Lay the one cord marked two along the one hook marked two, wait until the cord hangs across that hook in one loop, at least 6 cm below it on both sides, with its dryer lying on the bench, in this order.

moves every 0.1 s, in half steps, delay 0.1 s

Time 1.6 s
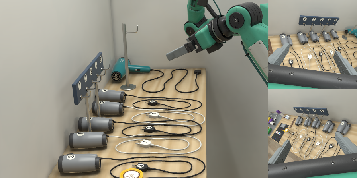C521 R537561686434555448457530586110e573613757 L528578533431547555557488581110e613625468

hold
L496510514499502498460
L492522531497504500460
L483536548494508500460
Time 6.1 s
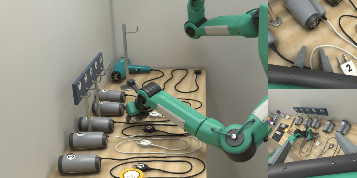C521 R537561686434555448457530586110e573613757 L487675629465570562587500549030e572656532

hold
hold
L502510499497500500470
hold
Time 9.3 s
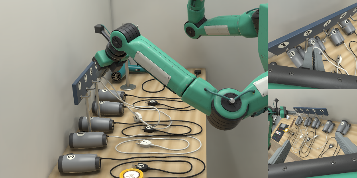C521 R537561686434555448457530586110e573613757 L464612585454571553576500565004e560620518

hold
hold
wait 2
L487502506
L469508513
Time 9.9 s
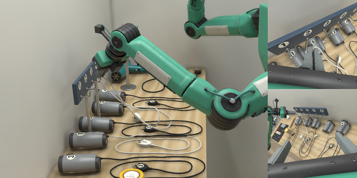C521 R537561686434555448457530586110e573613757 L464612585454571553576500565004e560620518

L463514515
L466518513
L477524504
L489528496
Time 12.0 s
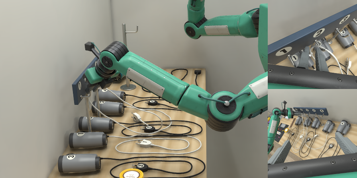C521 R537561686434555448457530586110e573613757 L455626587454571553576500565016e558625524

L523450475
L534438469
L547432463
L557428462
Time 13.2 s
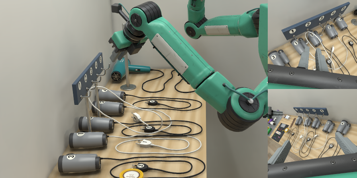C521 R537561686434555448457530586110e573613757 L480594570454571553576500565016e566615504

L502498499
L502498499500500500540
L502498499500500500540
L502498499500500500540
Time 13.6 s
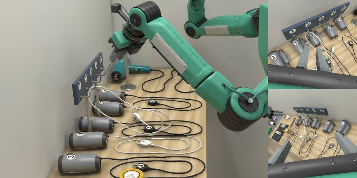C521 R537561686434555448457530586110e573613757 L480594570454571553576500565030e566615504

L503500497500500500540
L504500499500500500540
L504498499500500500531
hold
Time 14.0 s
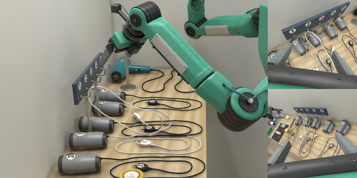C521 R537561686434555448457530586110e573613757 L480594570454571553576500565110e566615504

L502498499
hold
hold
hold
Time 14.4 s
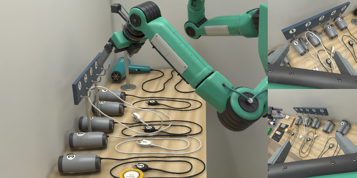C521 R537561686434555448457530586110e573613757 L480594570454571553576500565110e566615504

hold
hold
hold
hold
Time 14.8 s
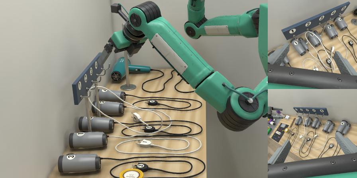C521 R537561686434555448457530586110e573613757 L480594570454571553576500565110e566615504

hold
hold
hold
hold
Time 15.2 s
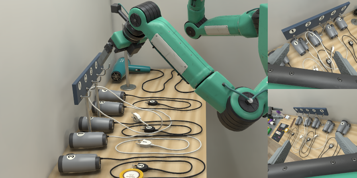C521 R537561686434555448457530586110e573613757 L480594570454571553576500565110e566615504

hold
hold
hold
hold
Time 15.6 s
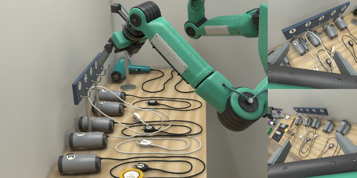C521 R537561686434555448457530586110e573613757 L480594570454571553576500565110e566615504

done
